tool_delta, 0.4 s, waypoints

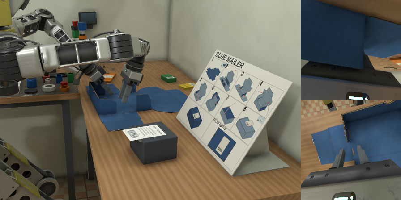R -98 461 1255, -32 94 -11, -32 0 95, 38. L -178 503 1464, 58 79 20, -32 0 95, 53. Base. Camera 527, 1 35 94, 100 -2 0

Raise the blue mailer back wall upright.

R435502475500472499496 L502501503500499500500 B500500500
